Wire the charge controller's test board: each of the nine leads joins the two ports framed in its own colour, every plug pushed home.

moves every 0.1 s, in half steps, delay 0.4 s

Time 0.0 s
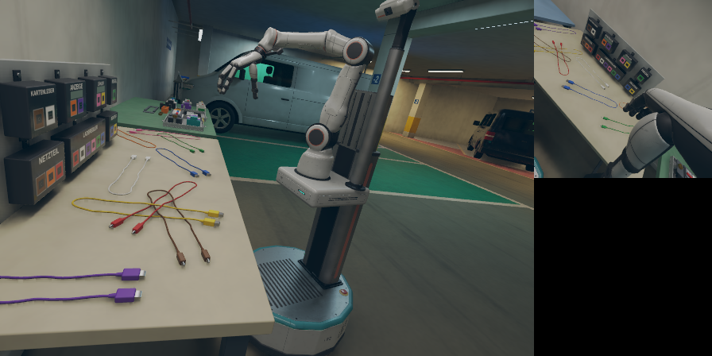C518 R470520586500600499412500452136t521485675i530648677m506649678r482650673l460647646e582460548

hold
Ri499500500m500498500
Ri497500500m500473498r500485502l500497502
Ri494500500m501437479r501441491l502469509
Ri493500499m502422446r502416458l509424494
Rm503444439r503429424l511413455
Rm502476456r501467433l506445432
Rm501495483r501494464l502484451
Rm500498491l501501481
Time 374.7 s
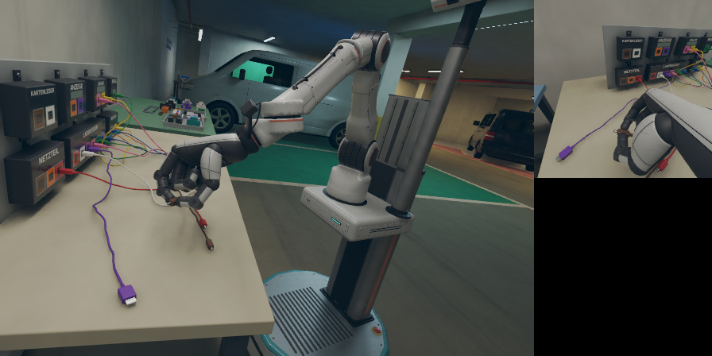C518 R463573377480585451408500538000t524552654i526579657m509564589r485561579l469559572e565469469

R500562500
R504540501
R501524501
R500514503t502514493i503485491
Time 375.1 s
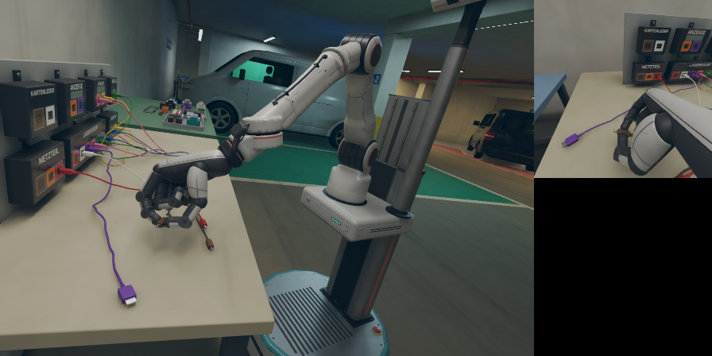C518 R460586373490585449402500518000t524552654i526579657m509564589r485561579l469559572e557474465

R500506503t501510496i502489494m500500498r500501498l500501499
R500502503t501508497i502491496m500500499r500501499
hold
Rt502509496i502490495m500500501l501499501
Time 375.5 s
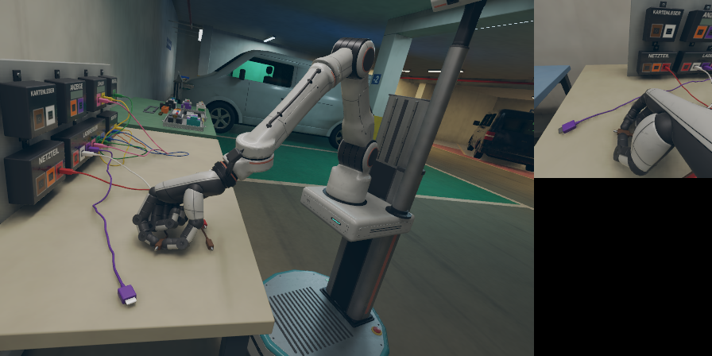C518 R460594373491585448402500517000t524552654i526579657m509564589r485561579l469559572e555476463

Rt502512495i502488493r500500501
Rt502515493i502485491
R501498501t502516492i503483490
R501496501t502517492m500500501
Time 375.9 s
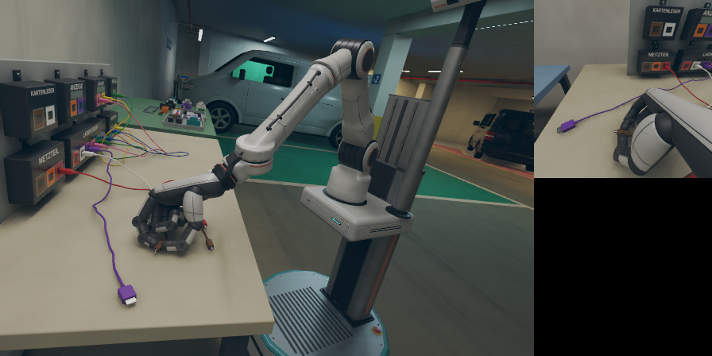C518 R460595373491585448402500518000t524552654i526579657m509564588r485562578l468560571e554477463

Rt502511494i502489493m500499504r500499502l501499502
Rt501501499i495500497m500497510r500498504l501498504
Rt501493500i494509499m500499509r500497512l501497510
Rt501492501i498511500m500498511r500497510l501498506
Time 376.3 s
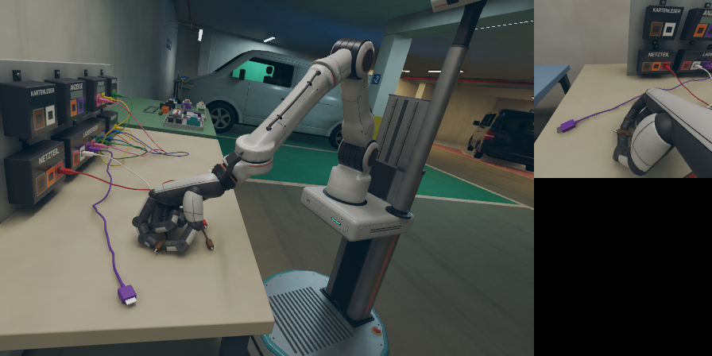C518 R460595373491585448402500518000t524552654i529578657m509564588r486562579l468559572e555477463

Rt500492501i497511501m500500508
Rt500497501i498505501r500500503l501500502
Ri499500500r500500503l501499503
R500496503t500501500l500500502
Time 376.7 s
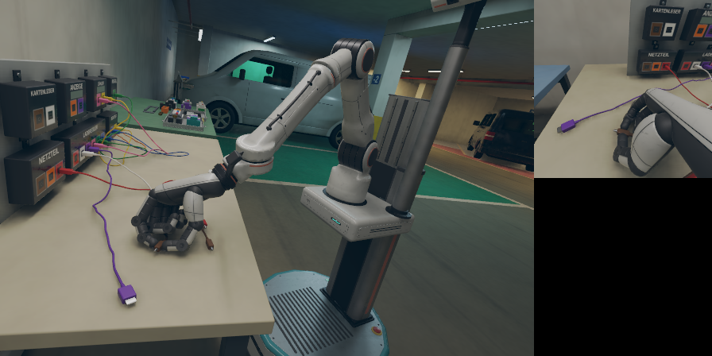C518 R460595373491585448402500518003t524548654i526583656m509562598r486558588l469556579e555477463

R500482503l500500502
R504466507501498501500
R521452525506484503500
R540448545509470505500l501500501
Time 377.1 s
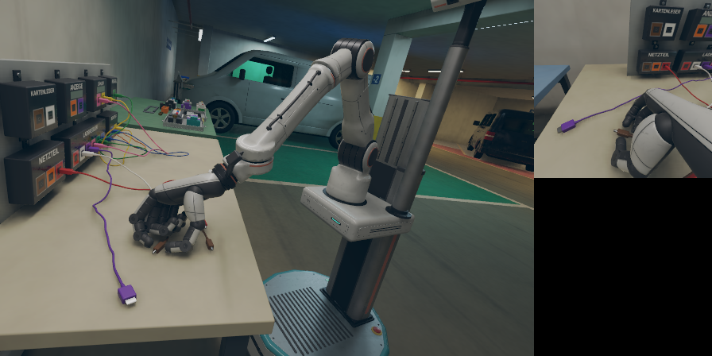C518 R460594373491585448402500518011t524543655i525590657m509562605r486557593l470555583e555477463

R551452562507468504500
R557466570504476498500
R562474574501480496500
R563480573498484496500
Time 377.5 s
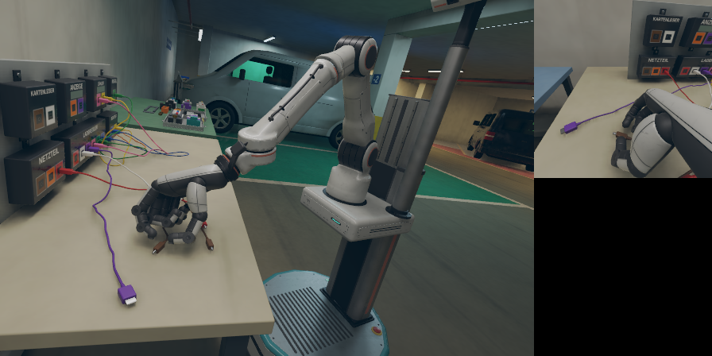C518 R463587376493586449401498510010t524544655i525590657m509562605r486557594l469556584e560470470

R557484570497486494500
R554490565497486494500
R541496550498488496500
R529500533498488496500
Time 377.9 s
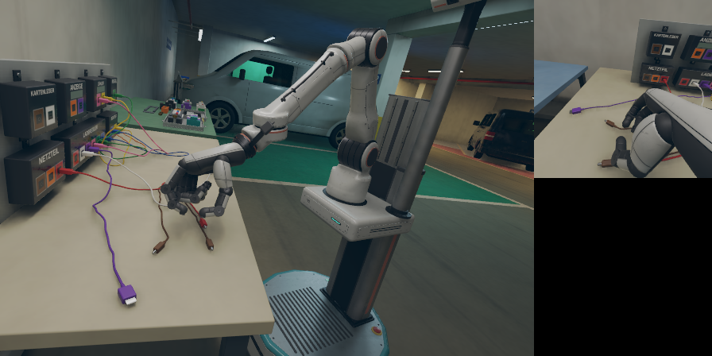C518 R476578391501587451400498493010t524544655i525590657m509562605r486557594l470556585e572462485

R516504518
hold
hold
hold
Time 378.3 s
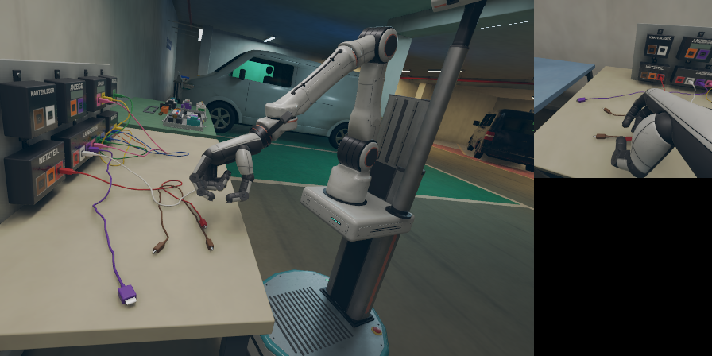C518 R486575402508586449401499484010t524544655i525590657m509562605r486557594l470556585e580460493

hold
hold
B504502500
B515508500
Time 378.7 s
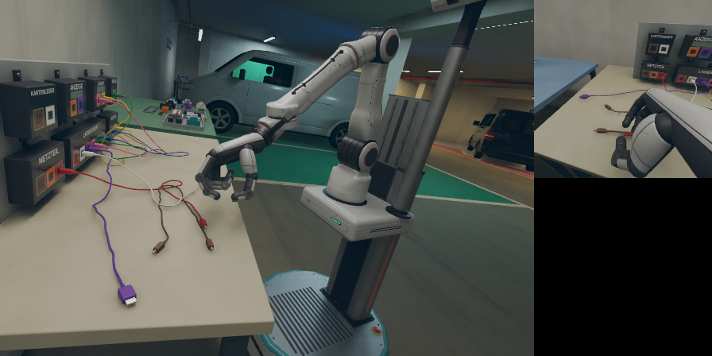C518 R488575404510586449402500482010t524544655i525590657m509562605r486557594l470556585e580460493

B527516500
B534520500
B531518500
B520512500
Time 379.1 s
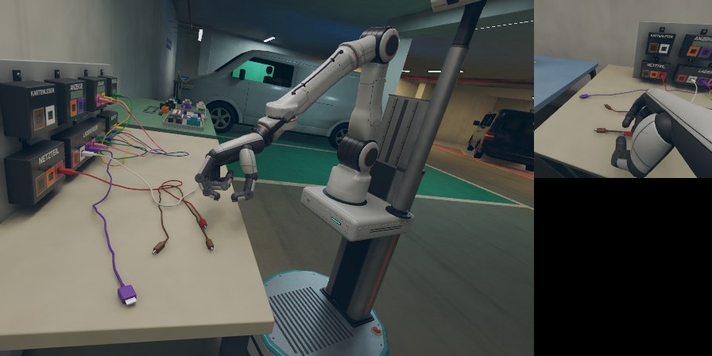C518 R487575403510585449402500482010t524544655i525590657m509562605r486557594l470556585e579460491

hold
hold
hold
hold
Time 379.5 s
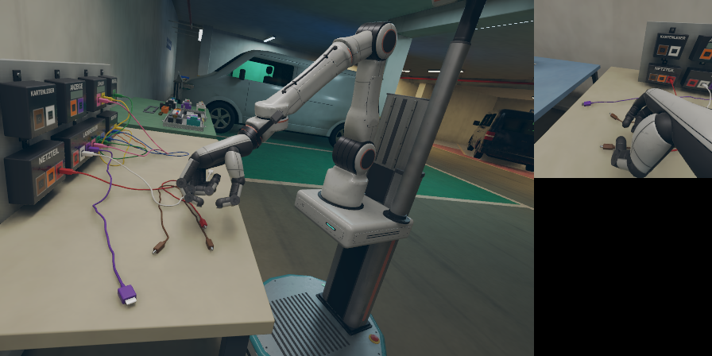C518 R479576390510586449402501482010t524544655i525590657m509562605r486557594l470556585e572460480

hold
hold
hold
R498496528499490501500
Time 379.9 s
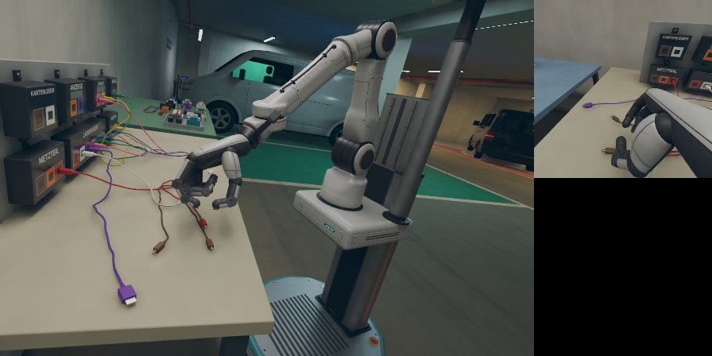C518 R479575389510586449402500482010t524544655i525590657m509562605r486557594l470556585e571460479

R495496558499482501500
R491504585499478501500
R490514598499478501500
R493524581499480499500
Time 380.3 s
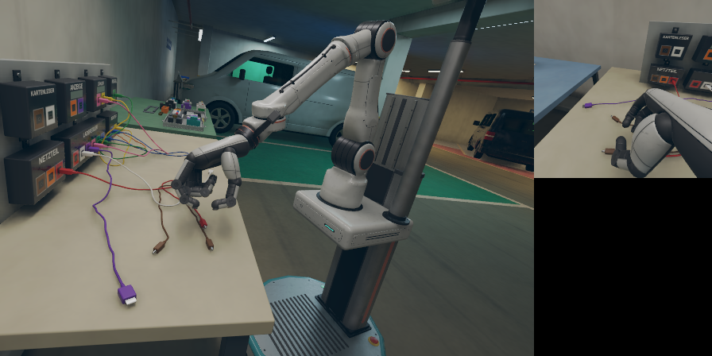C518 R479575389510586449402500480010t524544655i525590657m509562605r486557594l470556585e571460478

R496526548500486497500
R498520523500492497500
R499508510500496497500
R500502506501498499500
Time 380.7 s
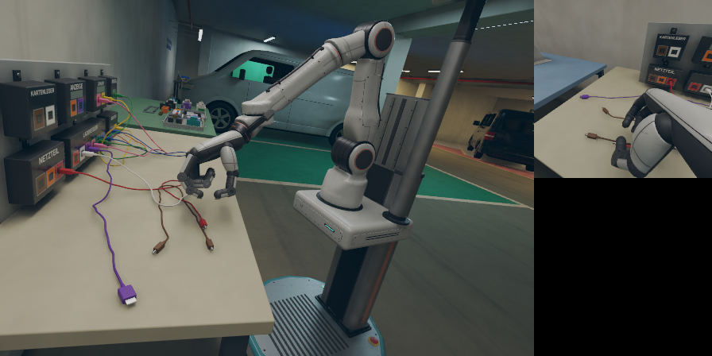C518 R477578409518585450407499464010t524544655i525590657m509562605r486557594l470556585e569460482

R501500501
hold
hold
hold
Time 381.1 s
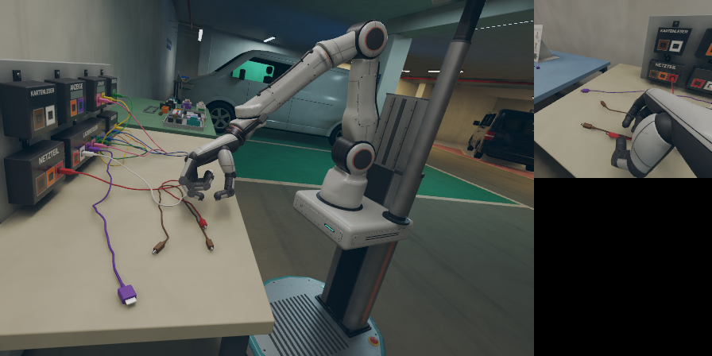C518 R477581412522584451408500460010t524544655i525590657m509562605r486557594l470556585e566460482

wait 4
R498526479500496500500
R496550458500494500500
R496550461
R498534479
